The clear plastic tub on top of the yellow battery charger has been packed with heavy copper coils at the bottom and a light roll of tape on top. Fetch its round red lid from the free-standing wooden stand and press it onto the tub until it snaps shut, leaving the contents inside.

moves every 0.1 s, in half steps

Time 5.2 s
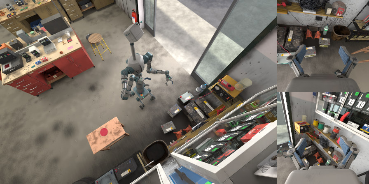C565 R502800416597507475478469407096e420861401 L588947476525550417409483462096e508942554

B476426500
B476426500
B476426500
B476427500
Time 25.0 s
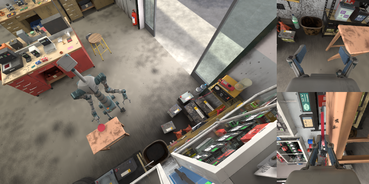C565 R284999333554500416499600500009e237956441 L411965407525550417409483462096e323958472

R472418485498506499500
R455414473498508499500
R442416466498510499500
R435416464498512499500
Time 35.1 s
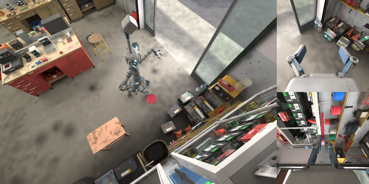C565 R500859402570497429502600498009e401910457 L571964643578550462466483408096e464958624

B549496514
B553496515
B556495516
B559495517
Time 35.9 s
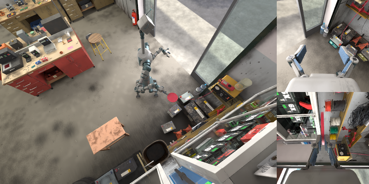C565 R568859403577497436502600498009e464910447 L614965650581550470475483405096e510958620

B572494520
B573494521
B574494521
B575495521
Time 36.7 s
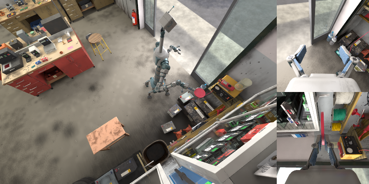C565 R653859415584497446502600499009e544910445 L668965665584550480487483402096e568958622

B574494521
B573494521
B571495521
B569495520
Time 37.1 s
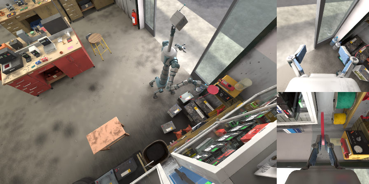C565 R694859424588497452503600499009e584910447 L693965675585550486494483402096e596958626

B567495519
B565495518
B562495518
B559495517
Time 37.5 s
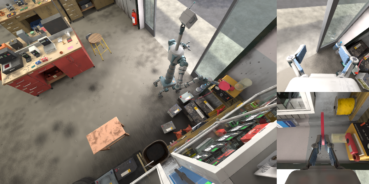C565 R730859435590497457503600499009e618910452 L715965685586550491499483401096e621958631

B555496516
B551496515
B547496513
B544496512
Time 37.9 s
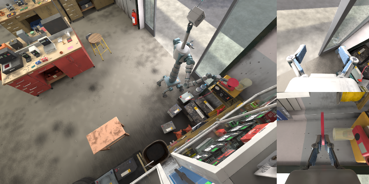C565 R758859445592497461503600499009e646910457 L733965694586550494503483401096e641958635

B540497511
B535497510
B530497509
B526498508
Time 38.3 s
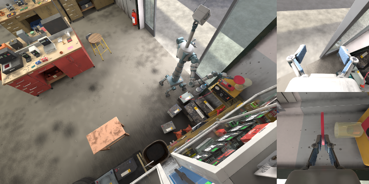C565 R778859452593497464503600499009e665910461 L745965701586550497507483402096e654958639

B521498506
B516498504
B510499503
B505500502
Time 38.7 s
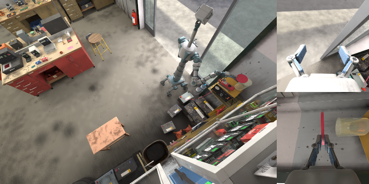C565 R787859456594497465503600499009e674910463 L750965704586550498508483402096e661958641

hold
hold
hold
hold
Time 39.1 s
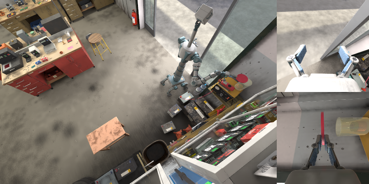C565 R787859456594497465503600499009e675910463 L750965705587550499508483402096e661958641

hold
R506500500
R519506501
R538514502
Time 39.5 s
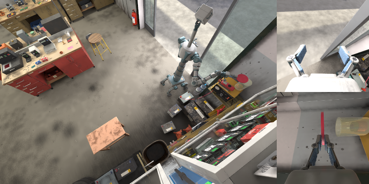C565 R789860456594497465503600499009e676910463 L750965704587550499508483402096e661958641

R556520500499500502500
R573526501
R579530501501500503500
R575530501
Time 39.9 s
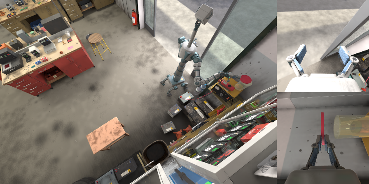C565 R804866456594498465501600499009e687909461 L750965704586550499508483402096e661958641

R564524502
R542516502
R525508503
R508500501
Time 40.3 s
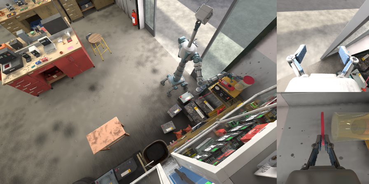C565 R815871455594499465501600500009e694907461 L750965704586550499508483402096e661958641

hold
hold
R497496503
R497498501
R497508501
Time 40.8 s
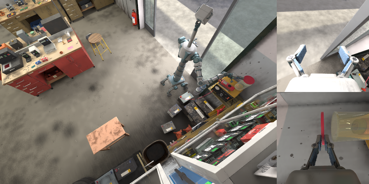C565 R816871456594499465501600500009e695907461 L750965704586550499508483402096e661958641

R498520499
R501532498
R503538499499500502500
R503530499
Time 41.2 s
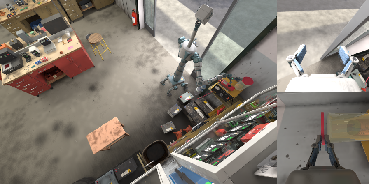C565 R817878455594499465501600500009e693910462 L750965704586550499508483402096e661958641

R502518501
hold
R497498501
hold
hold
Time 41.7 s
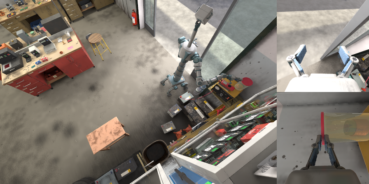C565 R817881455594500465500600499009e693911463 L750965704587550499508483402096e661958641

R496496500500498500525
hold
hold
hold
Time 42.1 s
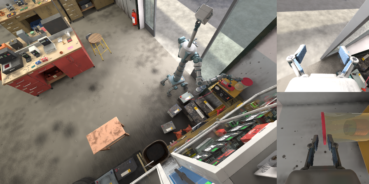C565 R817881455594500466500600499034e693911463 L750965704587550499508483402096e661958641

hold
R492494503
R488492504
R488486504e495494496
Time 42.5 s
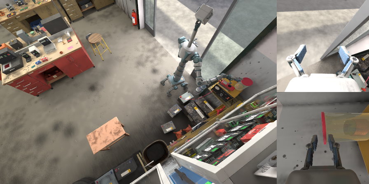C565 R816881455594500466500600499034e692911463 L750965704586550499508483402096e661958641

R488480504501500498500e498490495
R492478503
R495480502
hold
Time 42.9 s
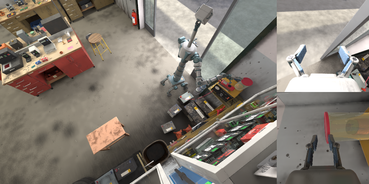C565 R815877455594499466501600500034e692910462 L750965704587550499508483402096e661959641

R497492501
hold
hold
R497496501
R502496501
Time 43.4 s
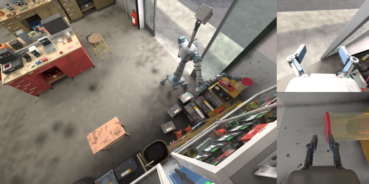C565 R815877455594499466501600500034e692909462 L750965704587550499508483402096e661959641

R504496500
R505496498
hold
hold
R497498503
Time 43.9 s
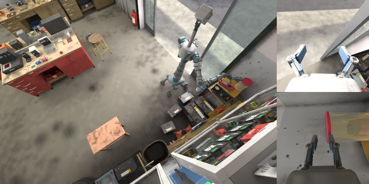C565 R817877455594499466501600500034e693909461 L750965705587550499508483402096e661959641

R494496504
R490496503
R488496504
hold
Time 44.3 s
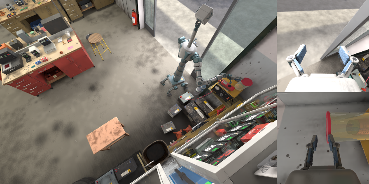C565 R816877455594499466501600500034e692909462 L750965704586550499508483402096e661959641

hold
hold
hold
hold
R496490500502500501500
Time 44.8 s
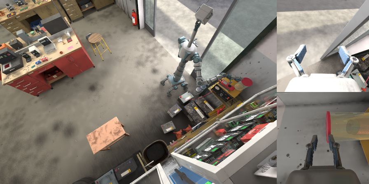C565 R815877455594499466501600500034e692909462 L750965704586550499508483402096e661959641

R495484502501500503500
R497476501503500510500
R498470499507502516486
R503468499510502523500
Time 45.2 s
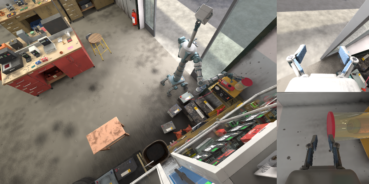C565 R815872455593509465492600504032e694904460 L750965704587550499508483402096e661959641

R507470498512502530466
R514476497513502533500
R522484494513502533500
R527490491513504533500 L497498501
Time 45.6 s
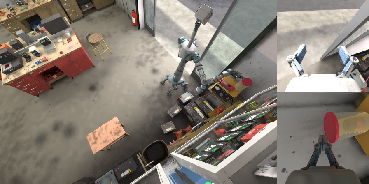C565 R820869453588534466468594513000e703892457 L750965704587550499508483402096e661959641

R530494490513504533500
R530494490514504531500
R528494489514506531500
R528494489513506533500
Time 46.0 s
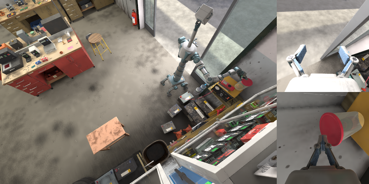C565 R827869451575557468447582523000e716880459 L750965704587550499508483402096e661959641

R530496490513504533500
R527496491514504531500
R525498491514504531500
R522504494512504529500
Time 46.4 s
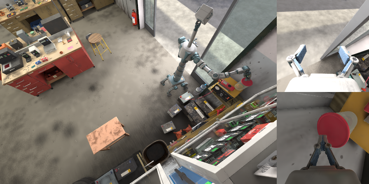C565 R834869448558577474430564532000e729866465 L750965704587550499508483402096e661959641

R519506495511502526500
R510504495508502518500
R503502497505502510500
R498500499
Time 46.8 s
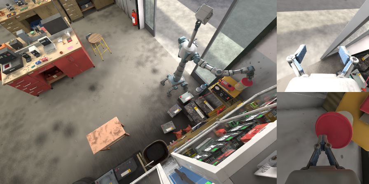C565 R837871447548585478423553536000e738858471 L750965705586550499508483402096e661959641

hold
hold
hold
R497498501
R496510500
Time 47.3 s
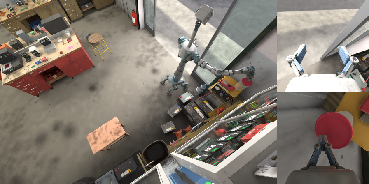C565 R837871447548585478424553536000e738858472 L750965705586550499508483402096e661959641

R494522500
R494526500
R496522500
R498516499
